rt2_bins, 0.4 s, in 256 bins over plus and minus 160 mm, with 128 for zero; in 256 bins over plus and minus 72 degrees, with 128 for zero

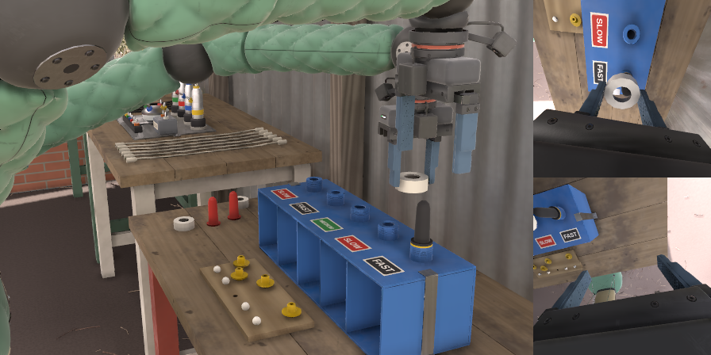R 721 -440 399, 0 0 -100, 0 -100 0, 110. L 838 -231 291, -1 0 -100, 99 -13 -1, 52. Base. Camera 236 -1101 611, 35 89 -29, 93 -37 -2

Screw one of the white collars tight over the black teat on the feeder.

0 128 129 128 128 128 128 0 136 114 121 128 128 144 156 128 128 128
